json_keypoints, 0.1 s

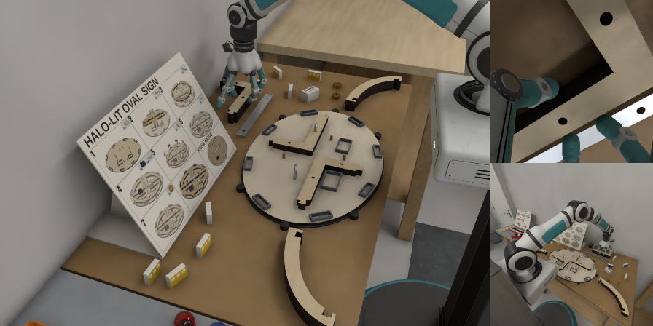R 673 -277 40, 0 0 -100, -99 10 0, 49, tips 0 -32 147, 113 -36 129, 19 26 147, -19 26 146, -113 -36 129. Base. Camera 313 1013 786, 21 -77 -60, -96 -26 -1
{"arm": {"points": [674.0, -277.8, 159.9, 707.9, -280.9, 39.7, 639.0, -273.6, 40.1], "thumb": [0.0, -32.5, 147.0], "index": [113.0, -36.5, 129.1], "middle": [19.1, 26.4, 147.0], "ring": [-19.5, 26.4, 146.5], "little": [-113.0, -36.5, 129.1]}, "base": [0.0, 0.0, 0.000]}

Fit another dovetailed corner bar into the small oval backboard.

{"arm": {"points": [673.3, -278.3, 157.9, 707.6, -281.5, 37.8, 638.4, -274.2, 38.0], "thumb": [0.0, -32.9, 146.8], "index": [113.1, -36.4, 129.2], "middle": [19.7, 27.0, 146.6], "ring": [-19.7, 26.6, 146.5], "little": [-113.1, -36.4, 129.2]}, "base": [-0.2, -0.1, 0.000]}
